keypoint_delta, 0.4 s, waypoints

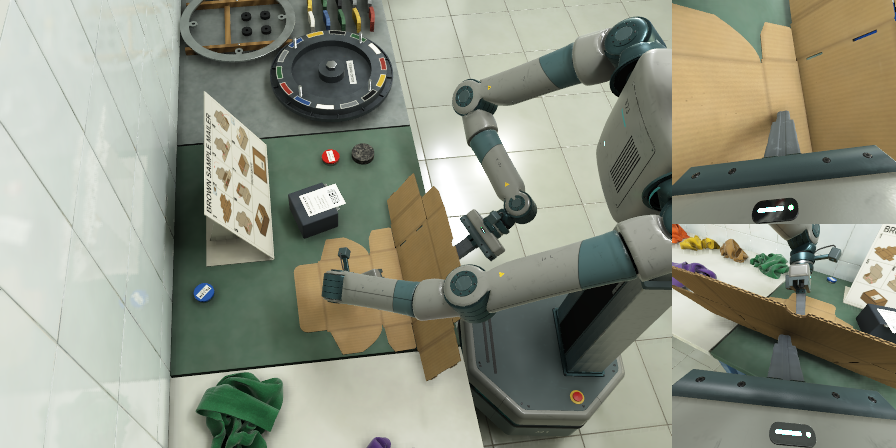R 263 1465 789, -77 52 -37, -44 0 90, 0. L 122 1560 782, 48 78 40, 83 -55 9, 0. Base. Camera 2399, 0 85 53, 100 0 0

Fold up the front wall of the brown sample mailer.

R400482483507511504507511504 L502507500497502500497501500 B500500500
